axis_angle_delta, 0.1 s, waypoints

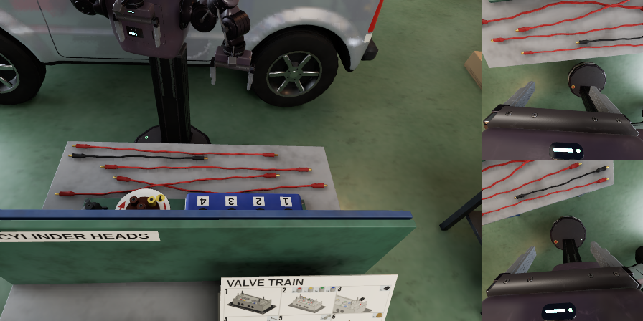R 304 56 389, 0 0 -100, 0 -100 0, 110. L 351 375 309, 0 0 -100, 0 -100 0, 110. Base. Camera 1227 473 1001, -62 -2 -78, -14 99 8

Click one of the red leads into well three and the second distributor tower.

right position: -0.1 0.0 0.0; rotation: 0.28 -0.96 0.06 0.1
left position: -0.1 0.0 0.0; rotation: 0.22 -0.97 -0.08 0.1
base: 4.5 2.4 3.7
